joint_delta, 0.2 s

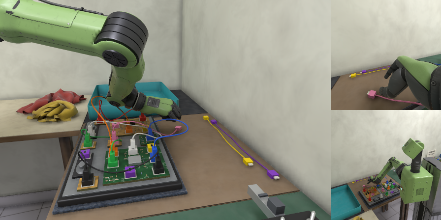R joints -43 81 117 -86 170, 353 -575 71, 56 -37 -74, -28 -93 25, 16, tips 15 25 124, 15 68 125, 6 43 74, -10 41 66. Torso joints 647. Base. Camera -404 -667 359, 94 15 -32, 15 -99 -1

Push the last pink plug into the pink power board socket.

R516470489523505501t500500500i500500500m500500500r500500499 B500500500
